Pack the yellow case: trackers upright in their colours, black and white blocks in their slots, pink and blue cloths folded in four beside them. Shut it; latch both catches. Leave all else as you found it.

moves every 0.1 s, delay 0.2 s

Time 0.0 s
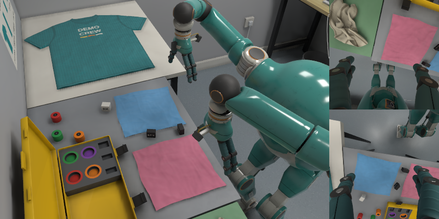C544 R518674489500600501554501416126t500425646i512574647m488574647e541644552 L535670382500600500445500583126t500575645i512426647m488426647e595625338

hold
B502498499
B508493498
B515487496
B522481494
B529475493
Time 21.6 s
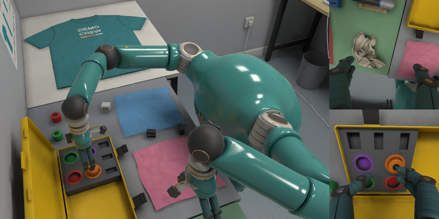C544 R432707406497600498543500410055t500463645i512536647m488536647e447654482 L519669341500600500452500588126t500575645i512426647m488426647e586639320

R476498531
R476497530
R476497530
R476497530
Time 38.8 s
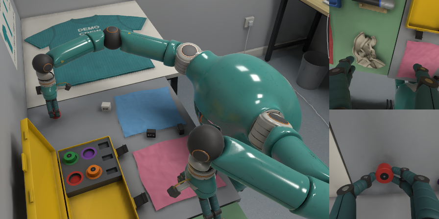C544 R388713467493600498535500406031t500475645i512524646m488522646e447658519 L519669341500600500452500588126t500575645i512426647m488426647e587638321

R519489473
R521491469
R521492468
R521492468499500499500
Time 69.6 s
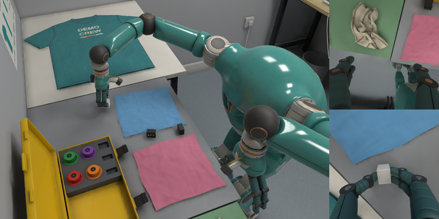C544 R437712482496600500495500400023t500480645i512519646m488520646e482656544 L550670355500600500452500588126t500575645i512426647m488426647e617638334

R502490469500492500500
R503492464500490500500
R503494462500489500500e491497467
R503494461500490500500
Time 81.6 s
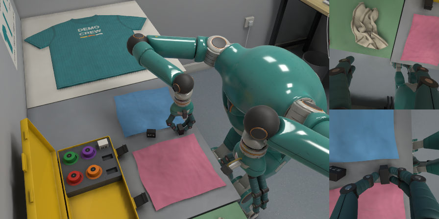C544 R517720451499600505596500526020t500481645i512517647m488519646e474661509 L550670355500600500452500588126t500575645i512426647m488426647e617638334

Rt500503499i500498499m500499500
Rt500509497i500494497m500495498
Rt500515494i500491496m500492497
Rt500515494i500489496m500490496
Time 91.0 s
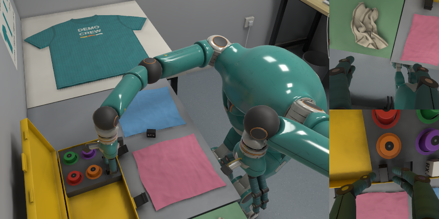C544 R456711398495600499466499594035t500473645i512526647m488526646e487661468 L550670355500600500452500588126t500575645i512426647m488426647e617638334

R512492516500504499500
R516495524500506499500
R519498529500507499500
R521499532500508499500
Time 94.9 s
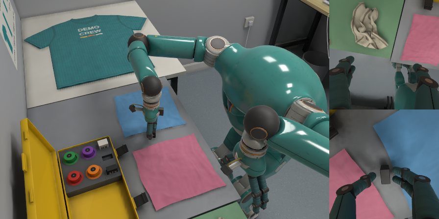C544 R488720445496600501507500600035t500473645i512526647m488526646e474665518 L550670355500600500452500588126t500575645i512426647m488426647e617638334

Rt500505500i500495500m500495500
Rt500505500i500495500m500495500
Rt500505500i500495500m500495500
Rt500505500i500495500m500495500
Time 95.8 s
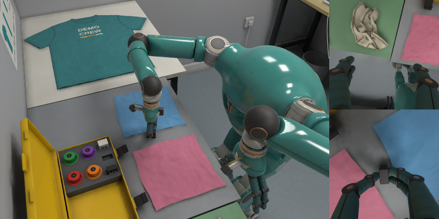C544 R488720445496600501507500600017t500482645i512516647m488517647e474665518 L550670355500600500452500588126t500575645i512426647m488426647e617638334

Rm500490496
hold
hold
R500498500
R499494500
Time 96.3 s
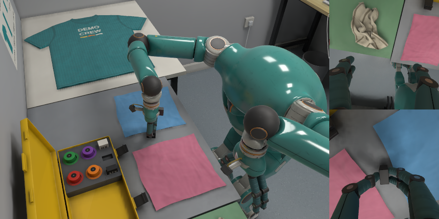C544 R488720445496600501507500600015t500484645i512515646m488516646e474665518 L550670355500600500452500588126t500575645i512426647m488426647e617638334

R499489499
R499486499
R497484497500499500500
R494482495500498500500
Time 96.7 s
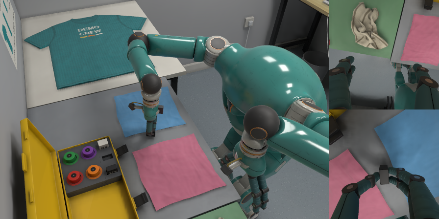C544 R488716445496600501507500600015t500484645i512515646m488516646e474663518 L550670355500600500452500588126t500575645i512426647m488426647e617638334

R491483491500496500500
R486485486500494500500
R480489481500491500500
R475492477500489500500
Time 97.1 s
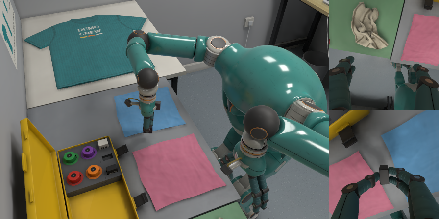C544 R484709441496600500501500600015t500484645i512515646m488516646e474661514 L550670355500600500452500588126t500575645i512426647m488426647e617638334

R472494474500489500500
R471494474500488501500
R471496474500488501500
R471497475500489501500
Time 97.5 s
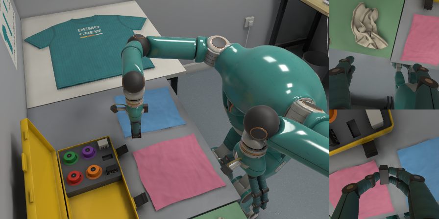C544 R472706430497600500484500599015t500484645i512515646m488516646e475660504 L550670355500600500452500588126t500575645i512426647m488426647e617638334

R470498476499491501500
R469500477499492501500
R472503480500492501500
R476504482500493501500
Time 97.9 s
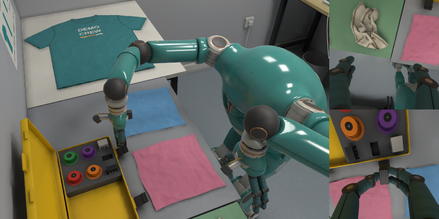C544 R459705419497600499470500595015t500484645i512515646m488516646e477660492 L550670355500600500452500588126t500575645i512426647m488426647e617638334

R482506487
R487507492500498501500
R492508495
R496507497
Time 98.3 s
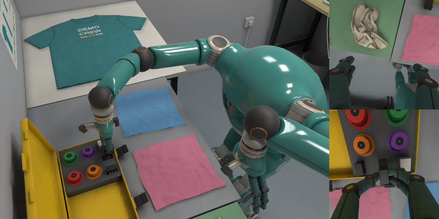C544 R451708413497600499464499593015t500484645i512515646m488516646e480661483 L550670355500600500452500588126t500575645i512426647m488426647e617638334

R499506499
R499504500499500500500
hold
hold
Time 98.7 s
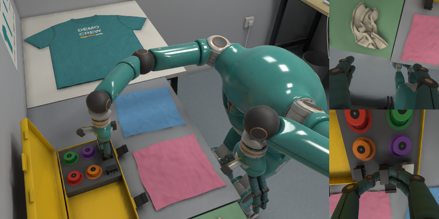C544 R450710413497600499463500593015t500484645i512515646m488516646e480662482 L550670355500600500452500588126t500575645i512426647m488426647e617638334

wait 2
R501501500
R501503499
R501504499
hold
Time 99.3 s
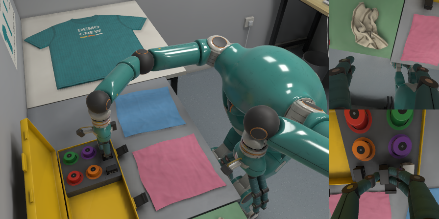C544 R450711413497600498463500593015t500484645i512515646m488516646e480663483 L550670355500600500452500588126t500575645i512426647m488426647e617638334

R501501500
hold
hold
hold
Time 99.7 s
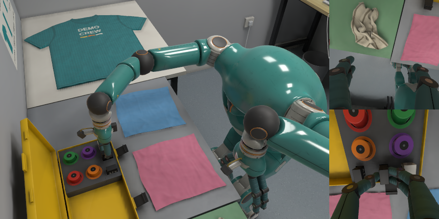C544 R450712412497600499463500593015t500484645i512515646m488516646e479663483 L550670355500600500452500588126t500575645i512426647m488426647e617638334

R499501500
hold
R500502500
R500503499
R500504500
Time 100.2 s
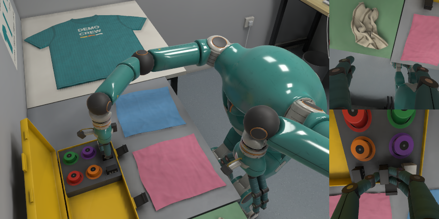C544 R450712412497600498463500593015t500484645i512515646m488516646e479663483 L550670355500600500452500588126t500575645i512426647m488426647e617638334

R500504500
R500504500
R500504500
R500503500
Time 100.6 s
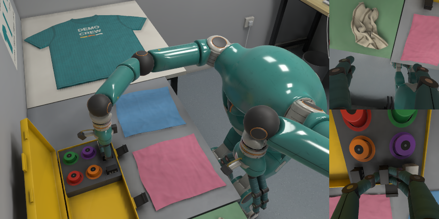C544 R450714412497600498463500593015t500484645i512515646m488516646e479664483 L550670355500600500452500588126t500575645i512426647m488426647e617638334

R500502500
hold
hold
Rt500510496i500492497m500492497
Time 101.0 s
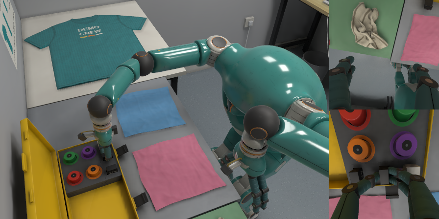C544 R450715412497600498463500593015t500484645i512515646m488516646e479665483 L550670355500600500452500588126t500575645i512426647m488426647e617638334

Rt500504499i500497499m500497499
Rt500499500i500501500m500501500
Rt500498500i500502500m500502500
Rt500497500i500503500m500503500
Rt500496500i500504500m500504500
Ri500504500
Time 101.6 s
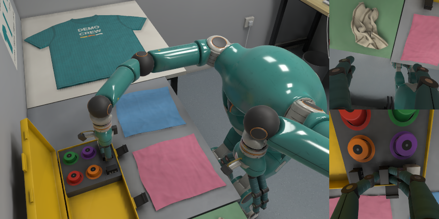C544 R450715412497600498463500593019t500481645i512517646m488518646e479665483 L550670355500600500452500588126t500575645i512426647m488426647e617638334

Rt500497500i500503500m500503500
Ri500502500
Rt500498500
Ri500501500
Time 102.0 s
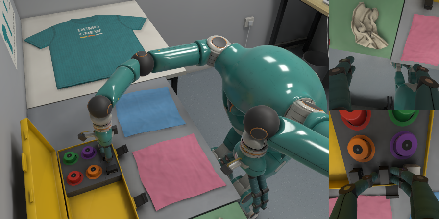C544 R450715412497600498463500593029t500476645i512522646m488522646e479665483 L550670355500600500452500588126t500575645i512426647m488426647e617638334

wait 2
R500498500 L500501502500498500500t500492500i500508500m500508500
R500496500 L500503503500496500500t500488500i500512500m500512500
R500493500 L499506506500493500500t500489500i500511500m500511500
R500490500 L499508508500490500500t500491500i500511500m500511500
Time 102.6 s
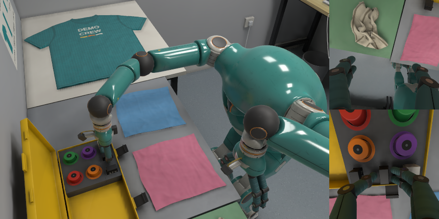C544 R450714412497600498463500593029t500476645i512523646m488522646e479664483 L550670356500600500449500586117t500568646i512434647m488434647e617638334

R502487501 L499510511500487500500t500493500i500511500m500511500
R504486501500502500500 L499512513500485500500t500494500i500511500m500511500
R508488503500505500500 L499513514500484500500t500494500i500511500m500511500
R513492505500508499500 L499513513500483500500t500494500i500511500m500511500
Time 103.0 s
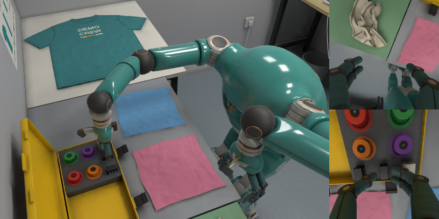C544 R451709412497600498464500593029t500476645i512523646m488522646e480662483 L549674360500600500434500575093t500558646i512447647m488447647e616639334

R519495507500511499500 L499513513500483500500t500493500i500511500m500511500
R523498508500514499500 L498513514500484500500t500492500i500511500m500511500
R525499509500516499500 L498512514500484500500t500491500i500512500m500512500
R527499509500516499500e496497514 L499512513501484500500t500491500i500512500m500512500
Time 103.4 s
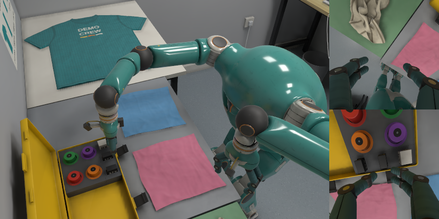C544 R458706415497600499480500598029t500476645i512523646m488522646e478661488 L549680366500600500417500556072t500550646i512460647m488460647e615639334

R527499510500516499500 L499513513501484500500t500491500i500512500m500512500e497499500
R527499510500516499500 L499513513500484500500t500490500i500506500m500506500e496496501
R527499509500517499500 L498512514500484501500t500489499i500506499m500506499
R526501510500517499500 L499513514500484500500t500488500i500504500m500504500
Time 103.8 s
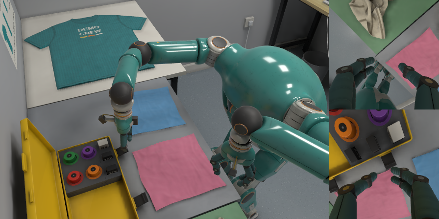C544 R470706420497600499504501600029t500476645i512523646m488522646e476660494 L548686372500600500406500534048t500538646i512473647m488473647e613638334

R527499509500516499500 L499513513500483500500t500498499i500503499m500503499
R527499509500516499500 L499513513500483500500t500490498i500510498m500510498
R527499509500517499500 L499512513500484500500t500497500i500501500m500501500
R527499510500517499500 L498512513500484500500t500490498i500505499m500505499
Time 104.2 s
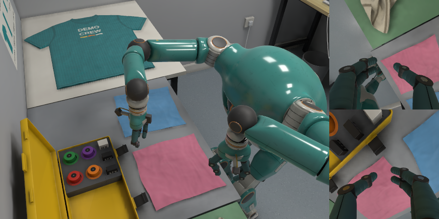C544 R482706424497600500529501596029t500476645i512523646m488522646e476659498 L548692378500600500400500509033t500529645i512478646m488478646e609638334

R526499510500516499500 L498513513500484500500t500499501i500496501m500496501
R526499510499516499500 L499513513500485500500
R527500509499517498500 L499513512500487500500t500502501
R527500509500517498500 L499512510501489501500
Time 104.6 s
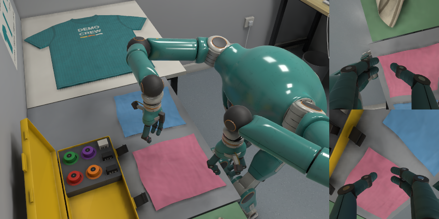C544 R494705428498600500552501586029t500476645i512523646m488522646e475659500 L547697384500600500401500486028t500524645i512479646m488479646e604637335

R527499509500516499500 L499513508501491500500e494498501
R527498509500516499500 L499513506500494500500
R526499510500517499500 L499512505500496500500
R526500510500516499500 L499513505500496500500
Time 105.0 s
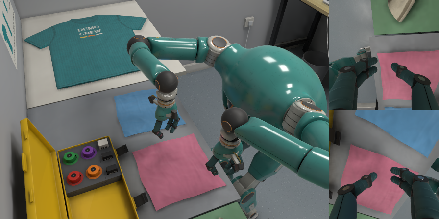C544 R505705432499600500571501570029t500476645i512523646m488522646e475657501 L547703388500600500404500472030t500524645i512477647m488477647e601637335

R526500509500515499500 L499513504500497500500
R524501509500515499500 L499513504500497500500
R521504507500513499500 L499511504500497501500
R518507506500511499500e501498496 L499509503500498500500
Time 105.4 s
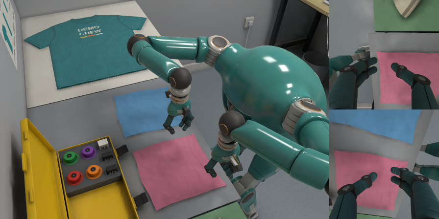C544 R516705437499600500586501551029t500476645i512523646m488522646e476656500 L547709390500600500406500467030t500524645i512477647m488477647e597638335

R514509505501508499500e500500497 L499507502500499500500
R510511504500506499500e501501497 L499505501500499500500
R508511503500505500500e499504498
R507509502500504500500e500505497
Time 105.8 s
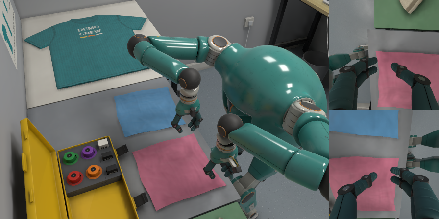C544 R523709439500600500592500540029t500476645i512523646m488522646e476656498 L546712391500600500406500465030t500524645i512477647m488477647e595639335

R505507502e499504499
R503504501500501500500
R501502501500501500500
hold
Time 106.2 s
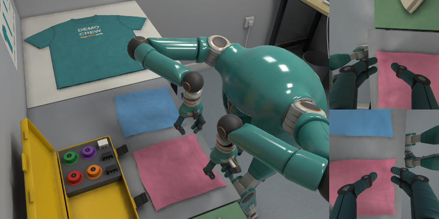C544 R525712440500600500593500536029t500476645i512523646m488522646e476657497 L546712391500600500406500465030t500524645i512477647m488477647e595639335

hold
hold
R500502500 L500502500
R500505500 L499504500
R500508500 L498508500
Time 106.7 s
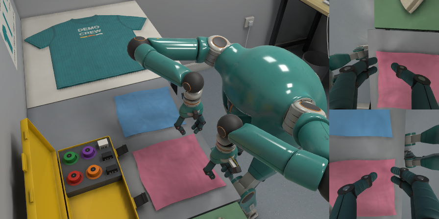C544 R525712440500600500594500535029t500476645i512523646m488522646e476657497 L546712391500600500406500465030t500524645i512477647m488477647e595639335

R500511501 L498511499
R500514501 L497512499
R499515500 L497513500
R499513500 L498512500
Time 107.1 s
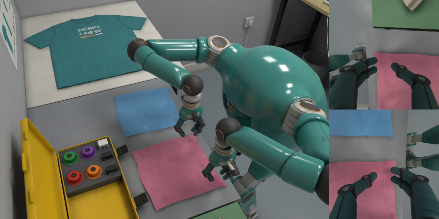C544 R525717440500600500594500535029t500476645i512523646m488522646e476660497 L545717390500600500406500465030t500524645i512477647m488477647e593641335

R500511501 L499510499
R500508501 L499507499
R500505500 L499505500
R500504500 L499504500
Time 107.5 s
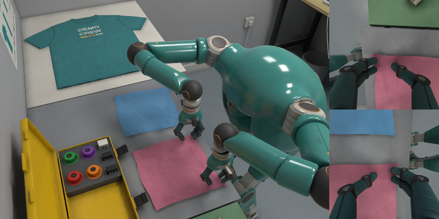C544 R525722440500600500594500535029t500476645i512523646m488522646e475663497 L545721390500600500406500465030t500524645i512477647m488477647e591643335

R500504500 L500503500
L500502500
R500501500
L500501500
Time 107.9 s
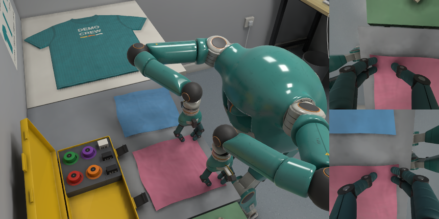C544 R525723440500600500594500535029t500476645i512522646m488522646e475664497 L544722390500600500406500465030t500524645i512477647m488477647e591644335

hold
Ri500501501
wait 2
L500501500
R500502500
L500502500
Ri500502500 L500502500
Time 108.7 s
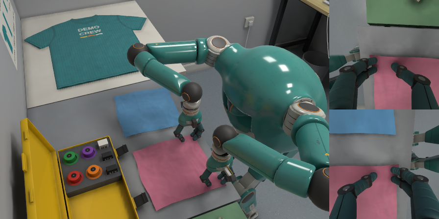C544 R525723440500600500594500535029t500476645i512522647m488522646e475664497 L544723390500600500406500465030t500524645i512477647m488477647e591644335

hold
Ri500502501 L500501500
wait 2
Rt500504501i500496501m500496501 Lt500495500i500505500m500505500
hold
R499502500t500505500i500495500m500496500 Lt500495500
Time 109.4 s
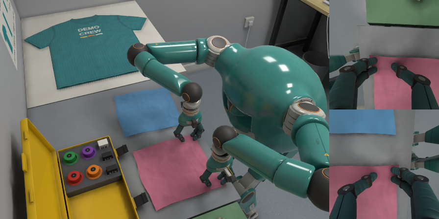C544 R525723440500600500594500535029t500476645i512522646m488522646e475664497 L544723390500600500406500465030t500524645i512477646m488477646e591644335

Rt500506500i500495500m500494500 Lt500495500i500505500m500505500
Rt500506500i500495500 Lt500495500
Rt500505500i500495500m500495500 Lt500495500i500505500m500504500
Rt500505500i500495500m500495500 Lt500495500i500505500m500504500
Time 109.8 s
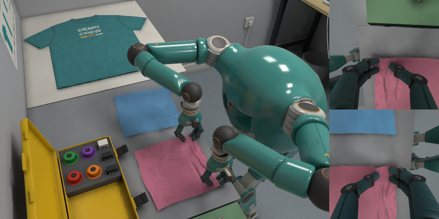C544 R525723440500600500594500535017t500482646i512517646m488517647e475664497 L544723390500600500406500465017t500518645i512483646m488483646e591644335

Rt500505500i500495500m500495500 Lt500495500i500505500m500504500
Rt500505500i500496500m500495500 Lt500495500i500505500m500504500
Rt500505500i500496500m500495500 Lt500494500i500505500m500505500
Rt500505500i500496500m500495500 Lt500499500i500506500m500505500
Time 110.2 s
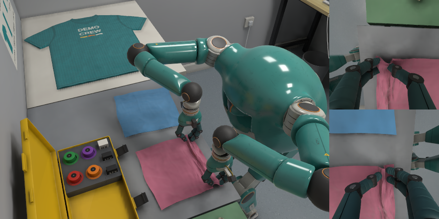C544 R525723440500600500594500535005t500489646i512511646m488511647e475664497 L544723390500600500406500465009t500513646i512487647m488487647e591644335

Rt500505500i500496500m500495500 Lt500502500i500505500m500505500
Rt500501500i500495500m500494500 Li500505500m500505500
Ri500494499m500493499 Li500506500m500505500
Ri500493499m500493499 Li500506500m500505500
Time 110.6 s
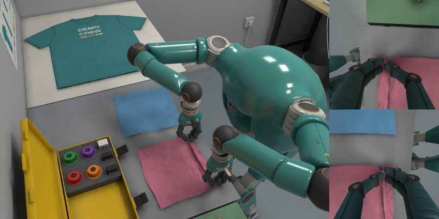C544 R525723440500600500594500535000t500492646i512509647m488508648e475664497 L544723390500600500406500465002t500511646i512493647m488492647e591644335

Ri500493499m500496499 Lm500506500
Rt500506498i500497499m500495498 Lt500494498i500504498m500503498
Rt500513494i500492496m500490495 Lt500486495i500508496m500508496
Rt500520491i500488494m500486493 Lt500480491i500513493m500512493
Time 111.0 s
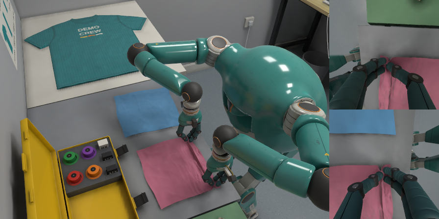C544 R525723440500600500594500535000t500489647i512505648m488505648e475664497 L545723391500600500406500465000t500514646i512497648m488497647e591644335

Rt500521489i500485493m500484492 L500502499t500480491i500514493
Ri500486493
Lm500512494
hold
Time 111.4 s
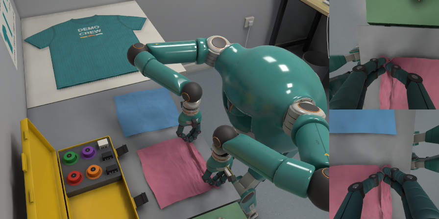C544 R525723440500600499593500535000t500491646i512504647m488504647e475664497 L544723390500600500406500465000t500512646i512496647m488497646e591644335

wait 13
R500501500 L500501499
R499498500501500499500 L500498499500500499500
R499494500501500498500 L499494499501500498500e500495502
R498490500501500497500 L497490499501500497500i500515492e500492502
R497486499501500497500 L496486498501499497500
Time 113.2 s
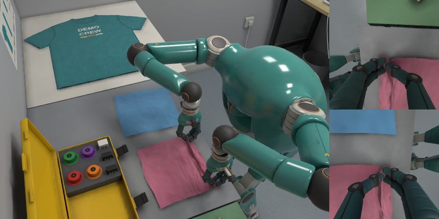C544 R525722440502600500593498535000t500491646i512504646m488504647e475664498 L544722390501600501406502465000t500512646i512496647m488497646e591643335

R495484498502500497500 L495485498502500496500
R493485497502500496500 L493485497502500496500
R492486497501500496500 L492485497501500496500
R491486497501500496500 L491486497501500496500
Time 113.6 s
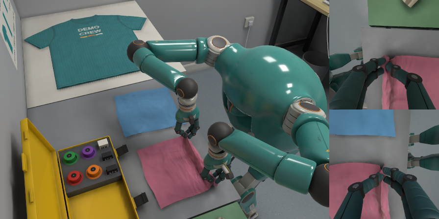C544 R523716439507600503593492535000t500491646i512504646m488504647e475661499 L542716389507600503407507465000t500512646i512496647m488497646e590641336

R489487496502500496500 L490488496502500496500
R488489495502500496500 L488489495502500496500
R487490495502500496500 L487489494501500496500
R486491495501500496500 L486490494501500496500
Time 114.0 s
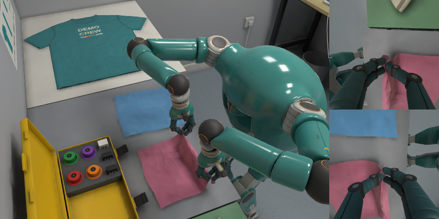C544 R519710438513599505593486535000t500491646i512504646m488504647e475660501 L538710388513599505407514465000t500512646i512496647m488497646e587640337

R486492494501500497500 L485492494501500496500
R485494494502500497500 L485494494502500496500
R484494494502500496500 L485495494502500497500
R484496494501500496500 L485496494501500497500
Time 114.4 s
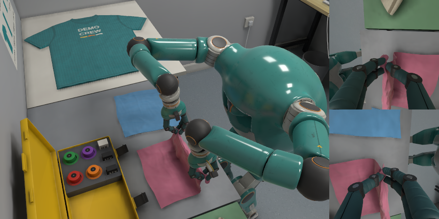C544 R512706435519598507592480535000t500491646i512504646m488504647e475660501 L531706385519598507408520466000t500511646i512496647m488497646e582640339

R484498494501500497500 L484498493501500496500e485499507
R484499494501500497500 L483499493501500496500
R484500494502500496500 L484500493501500496500
R484502494502500496500 L484502494501500496500
